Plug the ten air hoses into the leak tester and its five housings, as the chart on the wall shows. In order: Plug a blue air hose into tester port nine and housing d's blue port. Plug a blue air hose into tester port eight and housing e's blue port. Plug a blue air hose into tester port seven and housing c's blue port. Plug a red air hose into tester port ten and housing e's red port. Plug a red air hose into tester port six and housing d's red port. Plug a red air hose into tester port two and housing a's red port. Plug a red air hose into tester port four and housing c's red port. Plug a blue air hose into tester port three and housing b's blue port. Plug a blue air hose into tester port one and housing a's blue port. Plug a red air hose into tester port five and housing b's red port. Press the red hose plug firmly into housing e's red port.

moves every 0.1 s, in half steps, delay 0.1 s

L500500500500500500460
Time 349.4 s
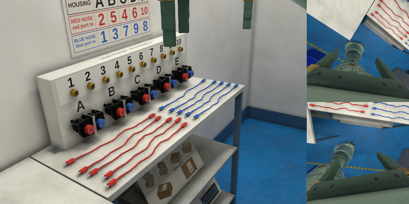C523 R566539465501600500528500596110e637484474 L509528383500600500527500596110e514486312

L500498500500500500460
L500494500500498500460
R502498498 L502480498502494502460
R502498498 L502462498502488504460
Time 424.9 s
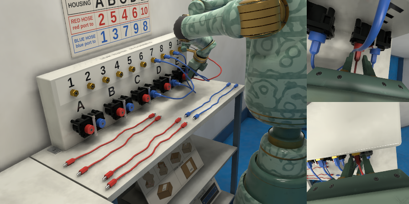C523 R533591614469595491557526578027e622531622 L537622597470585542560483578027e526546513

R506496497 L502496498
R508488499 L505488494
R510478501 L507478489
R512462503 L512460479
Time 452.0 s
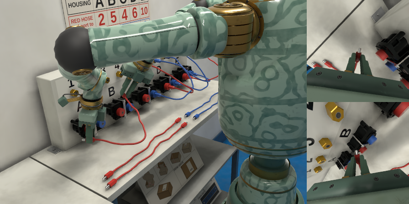C523 R464601501444583502578552534013e544534548 L441622457482598508513494599015e461532390

R456458465492462513500 L523486527496536502500
R460460465493462511500 L523488527496536502500
R459462467493462511500 L521490525498538502500
R459468469491464511500 L514496522498536502500
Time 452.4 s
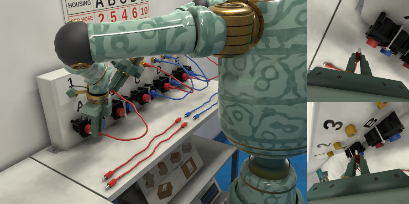C523 R454592493440578481562560551013e543534547 L445619462483598510539497592015e460530394

R463476472491466509500 L508504519498534502500
R470488479491472507500 L502510514498528502500
R478496483493478507500 L499510508498522502500
R487502490495486506500 L500506504498512500500
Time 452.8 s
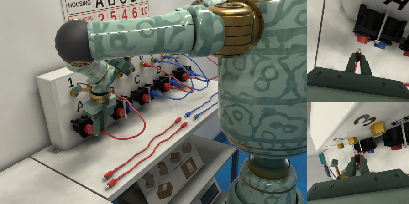C523 R448589489441573466548566558013e542537544 L446621465484598512556499583015e460530397

R494502495 L500502500500504500500
L500500500500502500500
hold
R502500500
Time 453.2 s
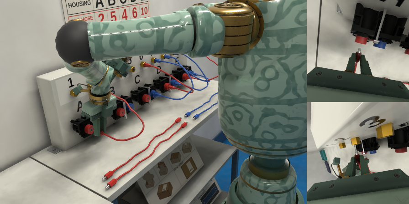C523 R447590488442572462544567559013e542539543 L446622466485598512560500580015e460530397

hold
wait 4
R500498502500498498500 L498498500
R499498506498498498500
R497498510 L496500502
